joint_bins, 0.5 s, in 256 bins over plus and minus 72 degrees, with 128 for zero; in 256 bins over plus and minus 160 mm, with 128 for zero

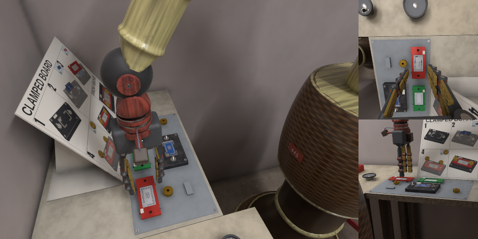R joints -2 47 1 101 1 31 87, 640 25 54, 0 0 -100, 100 8 0, 55. Torso joints 265. Camera 627 354 492, -16 -76 -63, -98 21 0

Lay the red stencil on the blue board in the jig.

128 129 128 128 127 127 132 106 128
